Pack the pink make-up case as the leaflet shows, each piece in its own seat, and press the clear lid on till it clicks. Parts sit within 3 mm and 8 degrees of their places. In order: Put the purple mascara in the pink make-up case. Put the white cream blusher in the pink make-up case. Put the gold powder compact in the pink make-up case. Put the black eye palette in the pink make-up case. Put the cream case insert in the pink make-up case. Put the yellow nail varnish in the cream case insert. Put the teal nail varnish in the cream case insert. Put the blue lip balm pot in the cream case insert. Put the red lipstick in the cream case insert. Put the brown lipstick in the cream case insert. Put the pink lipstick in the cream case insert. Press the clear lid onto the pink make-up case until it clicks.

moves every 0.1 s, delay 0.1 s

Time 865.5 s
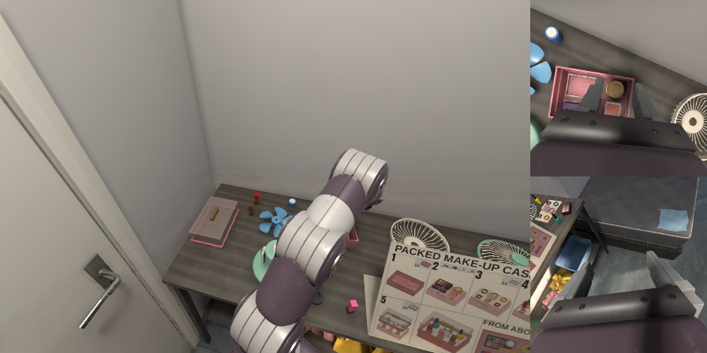C541 R614642169576564512516499401094e553545193 L581670400505585552600499493052e546576333 E559541

L499453499
L499460499
L500469499499500500500
L500477500
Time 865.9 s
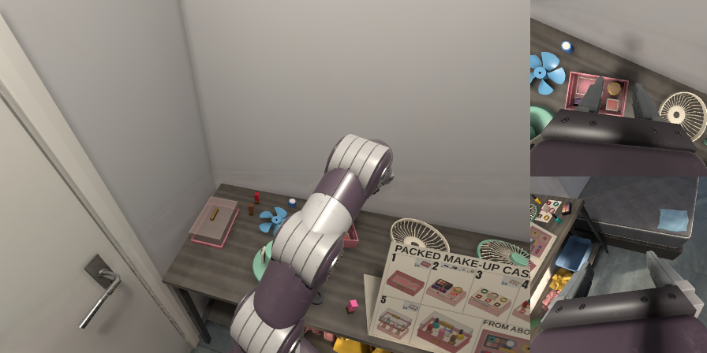C541 R614642169576564512516499401094e553545193 L581652399505585552600499493052e541565328 E559541

L499487500
hold
hold
L500499500
B500499500
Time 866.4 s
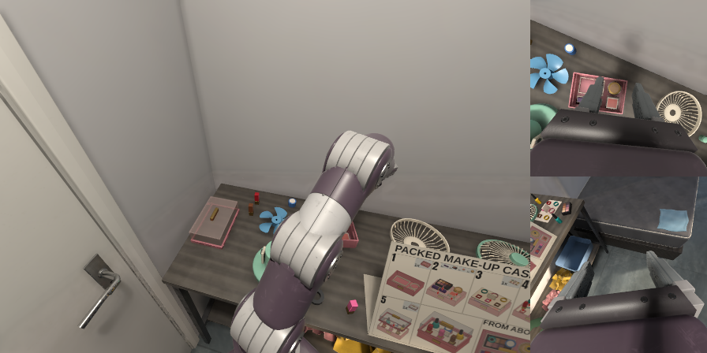C541 R614642169576564512516499401094e553545193 L581648399505586551600499493052e540563326 E559541

B502492500
B506478500
B510463500
B513451499
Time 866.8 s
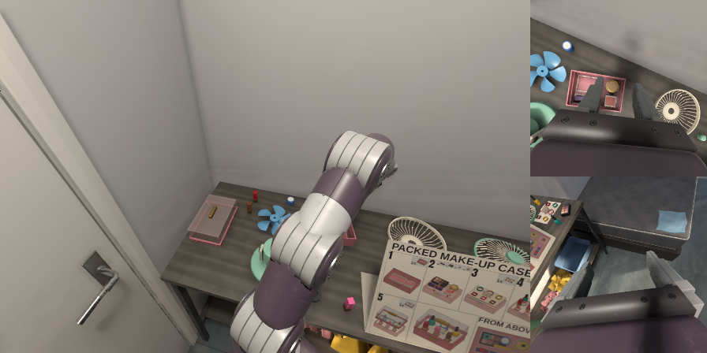C542 R614641168576564511516499401094e554545192 L582648398505586551600498493052e540563325 E559541

B515445499
B515444499
B514450499
B511460500
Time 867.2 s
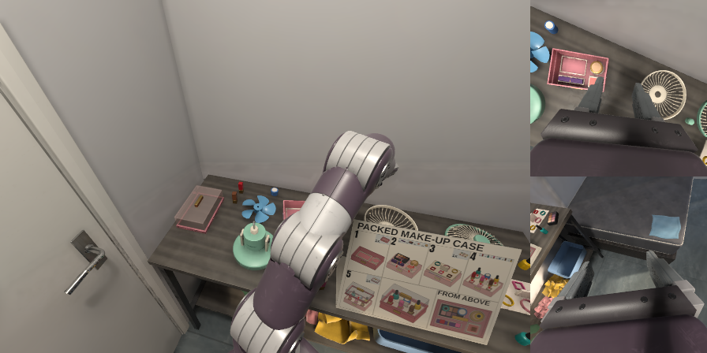C541 R613642170576564512516500401094e552545194 L580647400504586552600499493052e538563327 E559541

B507475500
B503489500
B506494499
B515490500
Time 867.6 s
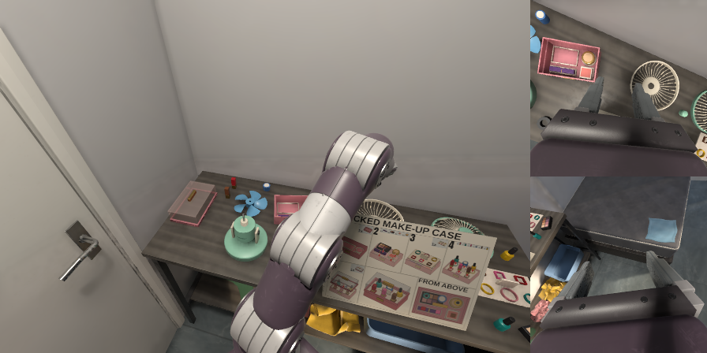C541 R613641170576564512516499401094e553545194 L581647400505586551600499493052e540563327 E559541

B525483500
B534476499
B542470499
B549466499
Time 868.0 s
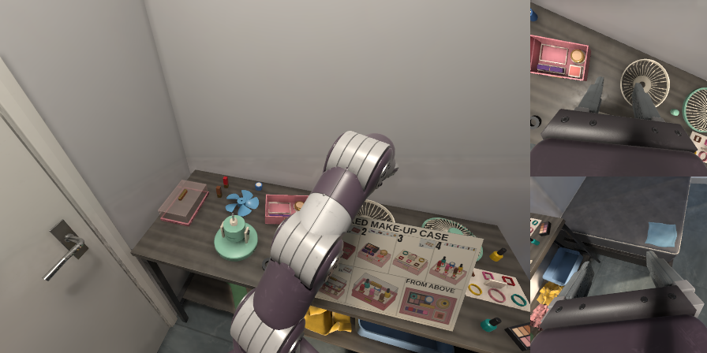C541 R614642169576564512516499401094e554545193 L581647399505586551600499493052e540563326 E559541

B553463499
B555461499
B556460499
B556461499
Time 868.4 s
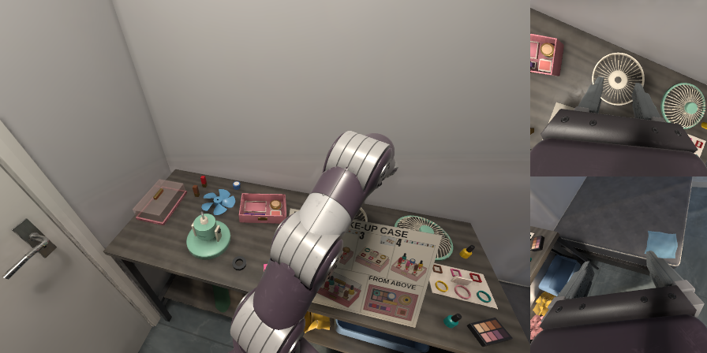C541 R614641169576564512516499401094e550545193 L581648399505586551600499493052e536563326 E559541

B553462499
B548465499
L497499499500500500500 B542470499
B535476499
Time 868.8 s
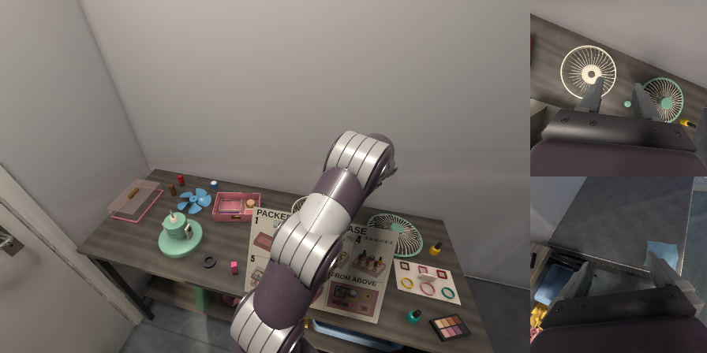C541 R613642169576564512516499401094e552545193 L580648399504586552600499493052e538563326 E559541

B526482499
B516489499
L497499501
hold
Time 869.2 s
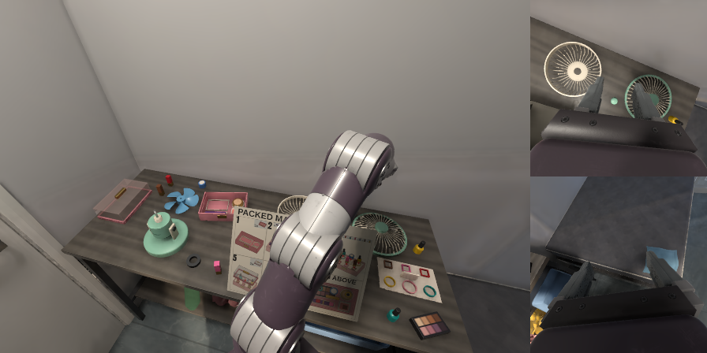C541 R613642169576564512516500401094e551545193 L580648399504586552600499493052e537562326 E559541

hold
hold
hold
hold
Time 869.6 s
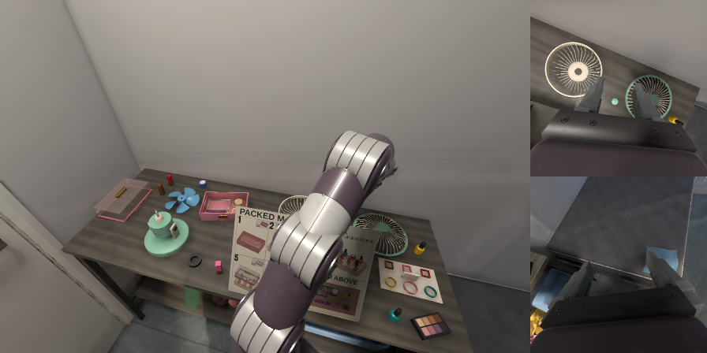C541 R614641169576564512516499401094e554545193 L581648399505586551600499493052e540563326 E559541

L500499499
hold
hold
hold
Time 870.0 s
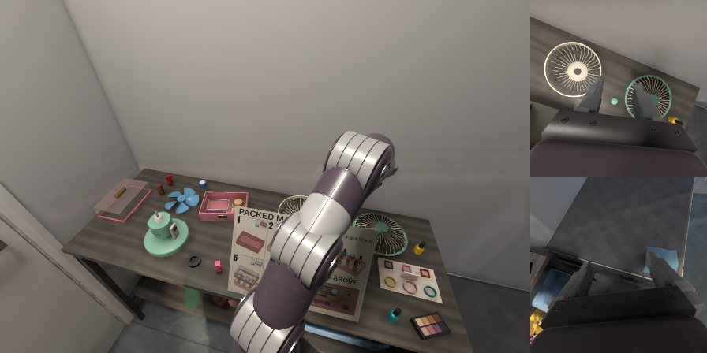C541 R614642169576564512516499401094e553545193 L581648399504586551600499493052e540563326 E559541

hold
E492501
E470504
E438509
E403514
E374519
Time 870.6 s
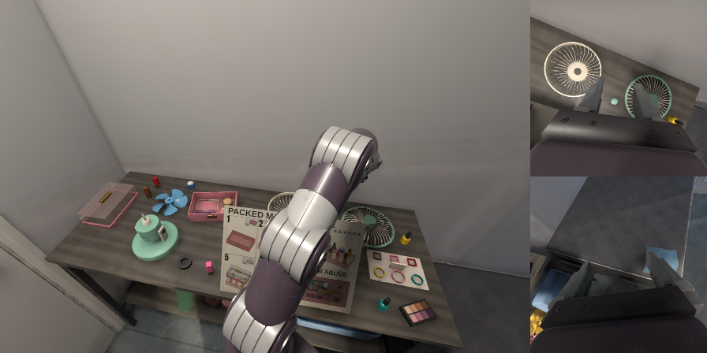C542 R619641181574564519525499403094e556544198 L564647406500586552600499503052e530562330 E553542

E356522
E350523
E357521
E376518
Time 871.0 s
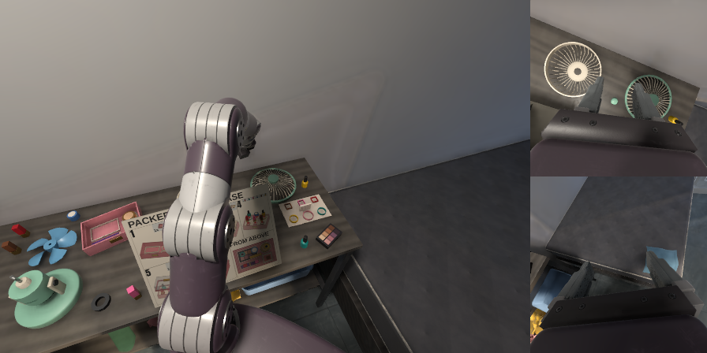C547 R626640251553564555572499431094e564543234 L461646415473586544584499555052e472561331 E522547

E406514
E443508
hold
hold
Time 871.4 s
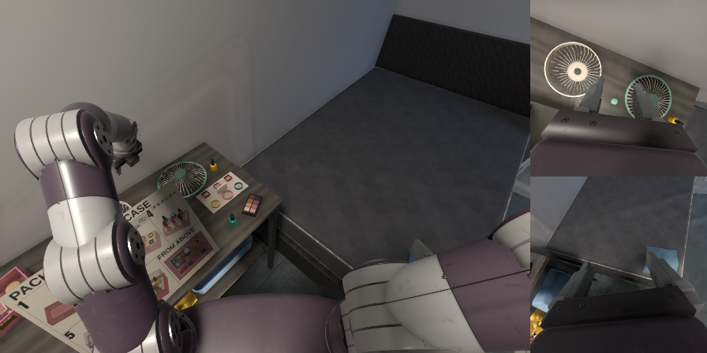C551 R604638305524564573595499469094e555541262 L384644380456586527551499586052e431559310 E496550

hold
hold
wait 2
E502500
E518499
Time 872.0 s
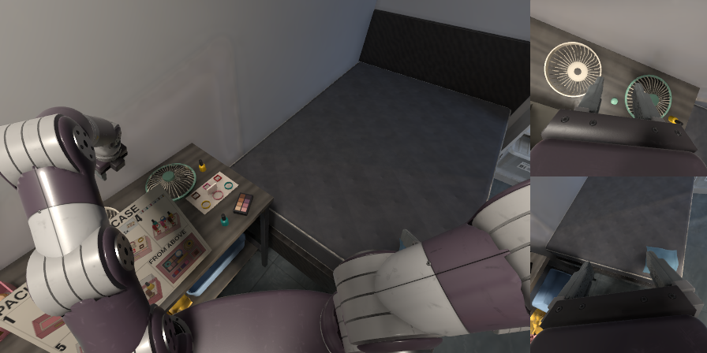C551 R601638308521564574596499473094e554541264 L379644376455586526548499587052e428559307 E494551

E546496
E581492
E611489
E629488
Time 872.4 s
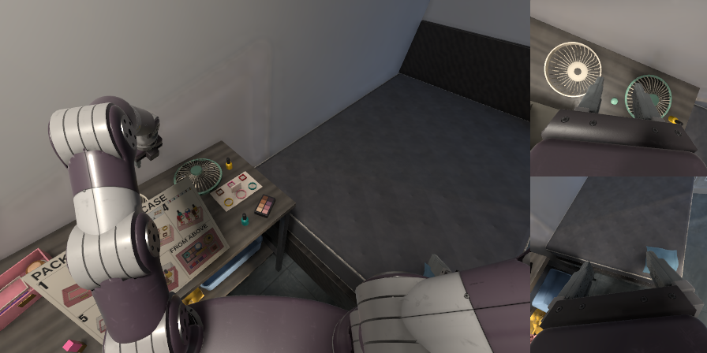C550 R615638286536564568589499454094e560542252 L411644397461586534565499576052e445560320 E505549

E630488
E614489
E582492
hold
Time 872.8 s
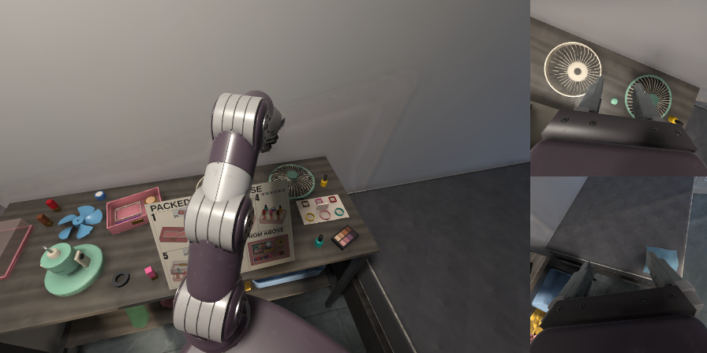C547 R627640216566564539551499414094e562543216 L513646418485586549595499530052e501561335 E537546

hold
hold
hold
hold
hold
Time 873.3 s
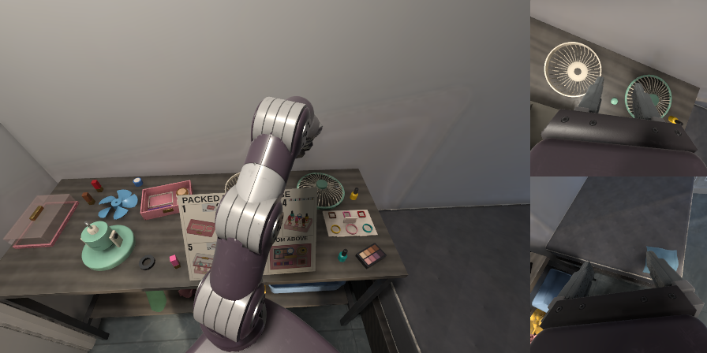C546 R626640207569564534545499411094e561543211 L526646417489586550597499523052e509561334 E542546

hold
L508494491500499500540
L517489482501498500540
L525483473501497501522
L530480467501497501500
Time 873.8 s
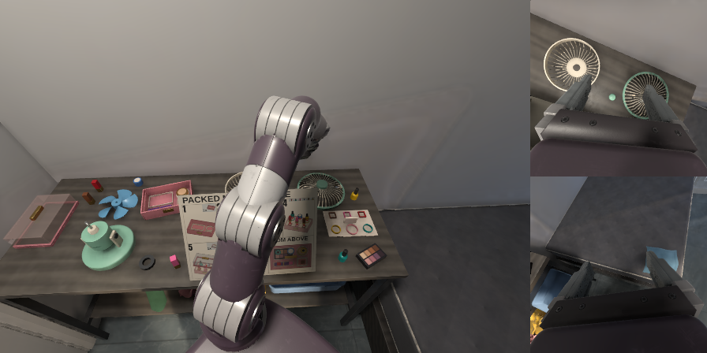C547 R626640207569564534545499410094e561543211 L531643412488585551597499525092e510559331 E542546

L534479465501497500500
L534479464501497500500
L534479464500496501500
L534480464500496501500
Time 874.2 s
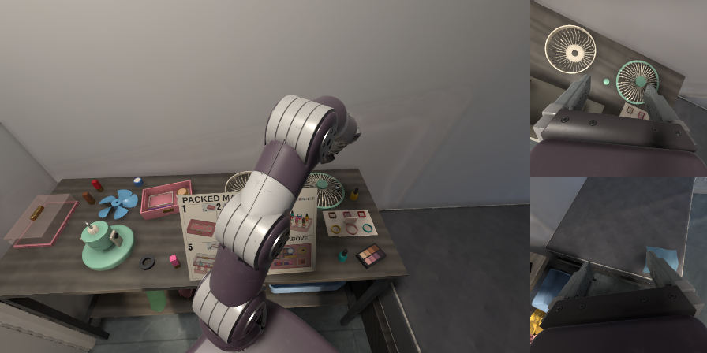C546 R626640207569564534545499410094e561543212 L544634397485584552596499529094e515554322 E542546

L535480464500496500500
L535482464501496500500
L534494465501496501500
L531510466500497501500
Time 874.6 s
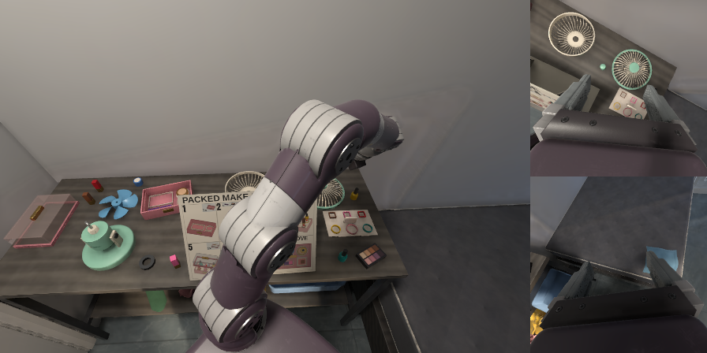C546 R626640207569564534545499410094e561543212 L559627382482583552594499534094e520552313 E542546

L528526470500497500500
L524537474500497500500
L523542476500498500500
L523543476500498500500
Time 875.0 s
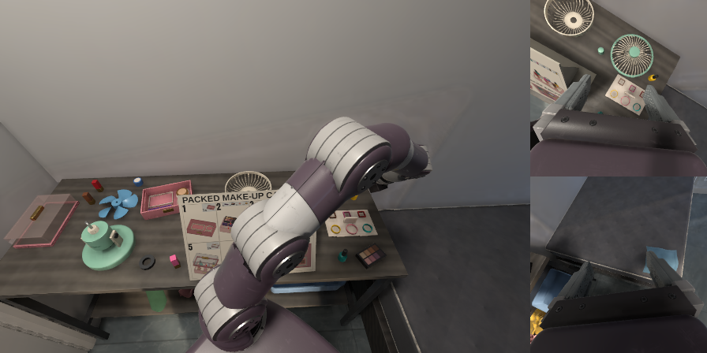C546 R626640207569564534545499410094e561543212 L570639370479583551592500539094e529557310 E542546

L522542475501498500500
L521542475501498500500
L522541476
L522542476500498500500
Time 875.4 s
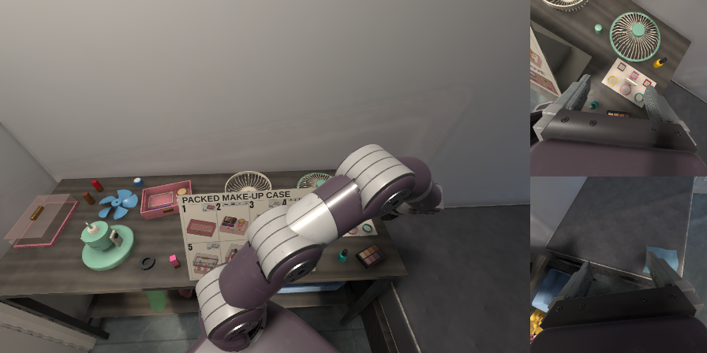C546 R626640207569564534545499410094e561543212 L580658359476582552591500542094e544571307 E542546

L522542476500498500500
L521542476500498499500
L520539478500498499500
L519536479501498500500
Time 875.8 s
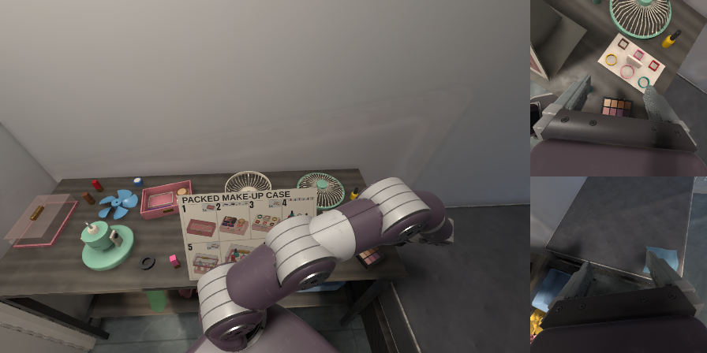C546 R626640207569564534545499410094e561543212 L588674350474582551589500545094e552582305 E542546

L516531482
L512525486500499499500
L508517491
L505511494
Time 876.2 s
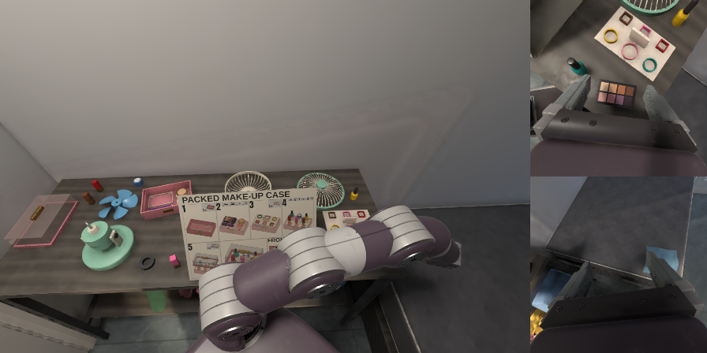C546 R626640207569564534545499410094e561543212 L595686343473582551588500547094e558596301 E542546

L502506497
L500503499
L499502500500500500500
hold
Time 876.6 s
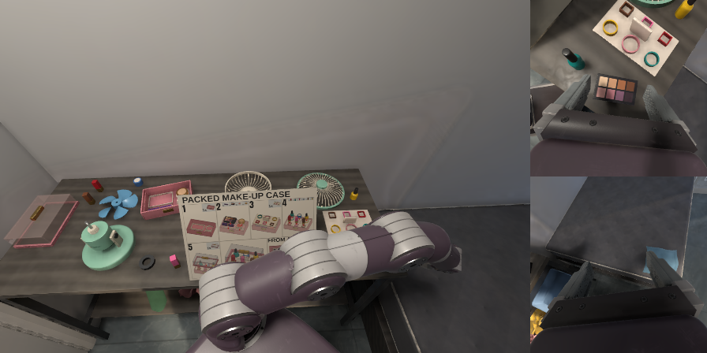C546 R626640207569564534545499411094e561543212 L596689342473582551588500547094e560599300 E542546

hold
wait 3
L498500501
hold
L498499500
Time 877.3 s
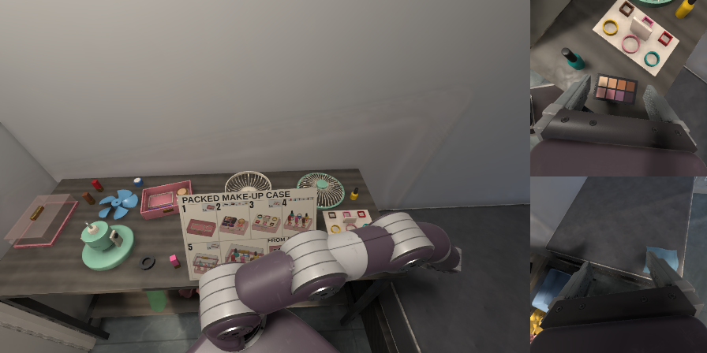C546 R626640207569564534545499411094e561543212 L596689342473582551588500547094e560600300 E542546

hold
hold
L498507501500501500500
L497514502500502500500
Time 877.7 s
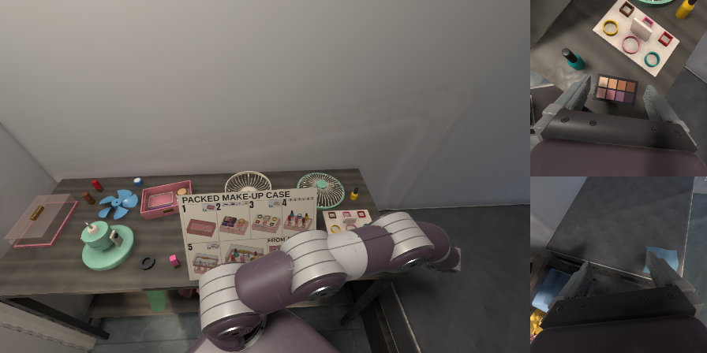C546 R626640207569564534545499411094e561543212 L596689342473582551588500547094e560599300 E542546

L496517502
L498516501500501499500
L498513500
L499508500
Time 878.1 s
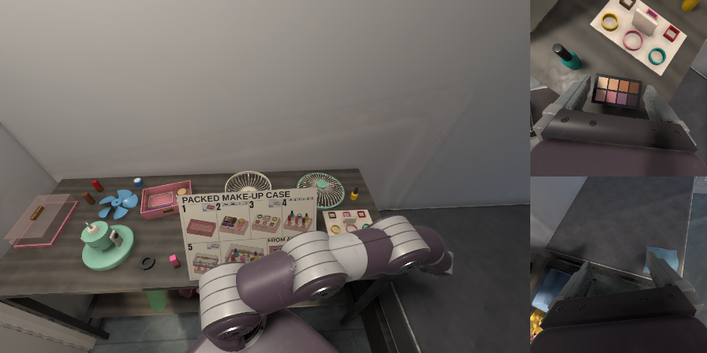C546 R626640207569564534545499411094e561543212 L595696343474582551589500545094e560604301 E542546

L499504500
hold
hold
L499499500500500500460
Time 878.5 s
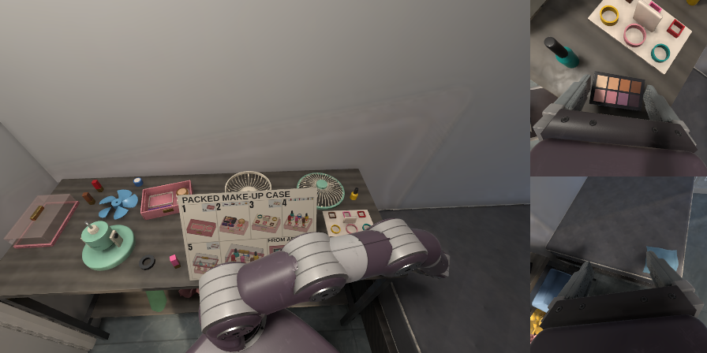C546 R626640207569564534545499411094e561543212 L595698343474582551589500545094e561606301 E542546

L498499500500500500460
L498499500500500500490
L499499500500500500490
L499499500500500500490
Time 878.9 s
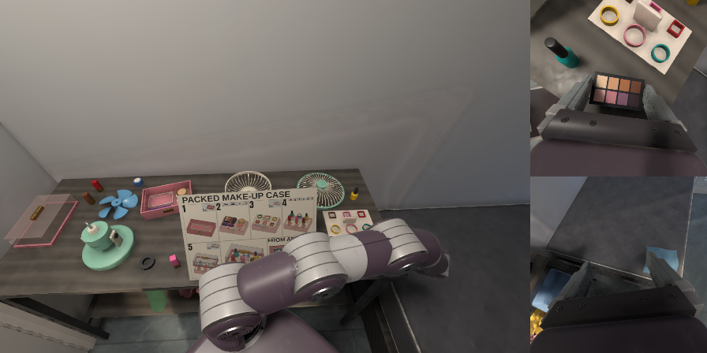C546 R626640207569564534545499411094e561543212 L595698343474582551589500545089e561606301 E542546

L499495499
L499491500
L499484500
L498482500
L499486500
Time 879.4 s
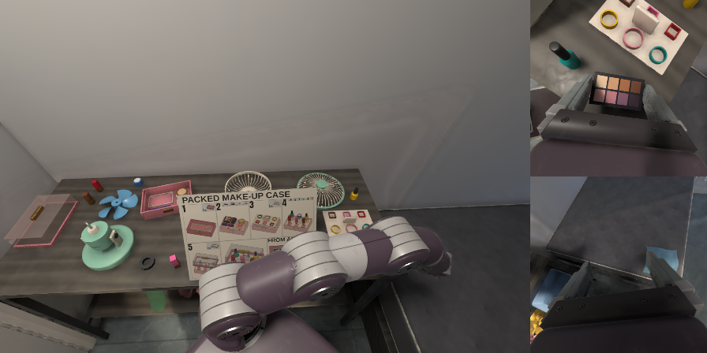C546 R626640207569564534545499411094e561543212 L595694343474582551589500545089e560601301 E542546

L499494500
hold
hold
L492488502500500499500
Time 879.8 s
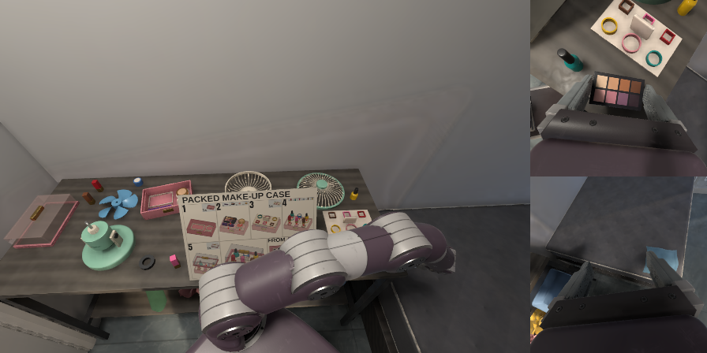C546 R626640207569564534545499411094e561543212 L595692343474582551589500545089e560600301 E542546

L485475504501500498500
L479461506501500498500
L475454508502500498500
L473450509502500498500
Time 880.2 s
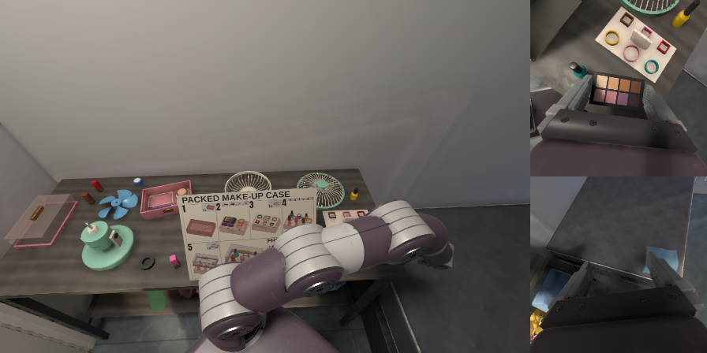C546 R626640207569564534545499411094e561543212 L590683344476582552589497545089e556590301 E542546

L472449509502499499500
L471447509502499499500
L470445510502500499500
L469444510502500499500
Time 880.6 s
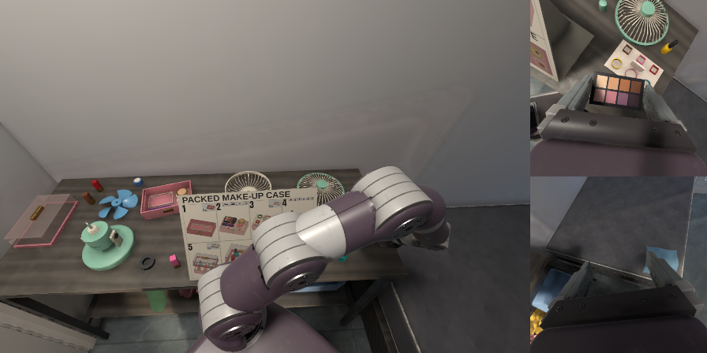C546 R626640207569564534545499411094e561543212 L580663348479581555589493544089e544570301 E542546

L468443511503499499500
L468444511503500499500
L467445511502500499500
L463450511502500499500
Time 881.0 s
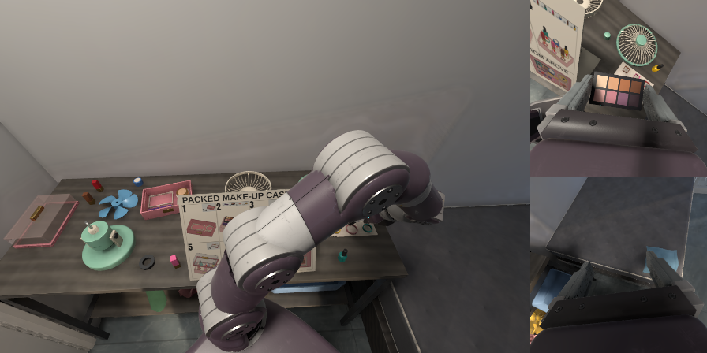C546 R626640207569564534545499411094e561543212 L566638353482580558590489543089e523550298 E542546

L458458513503500499500
L450470516504500499500
L444481519504500499500
L440490520504501500500
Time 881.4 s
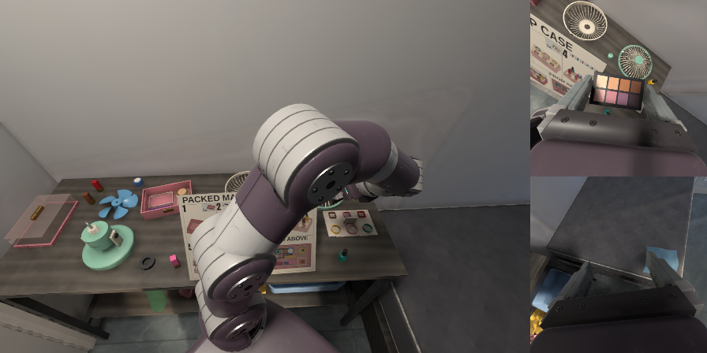C546 R626640207569564534545500411094e561543212 L548623359485578561590485542089e504542295 E542546

L439495519504502500500
L439497519504501501500e470491488
Re500500500 L438498519504501501500
L439498518503501502500
